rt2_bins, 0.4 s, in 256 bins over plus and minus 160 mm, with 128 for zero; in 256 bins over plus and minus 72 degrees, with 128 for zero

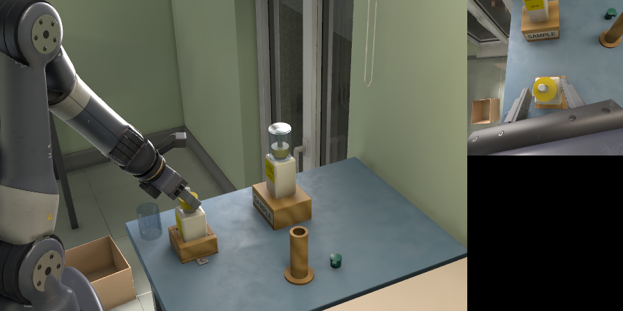R 421 204 144, 56 11 -82, 19 -98 0, 54. Base. Camera 65 -857 902, 35 79 -51, 90 -44 -6

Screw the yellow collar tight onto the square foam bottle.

0 129 128 128 127 133 127 129 128 128 128
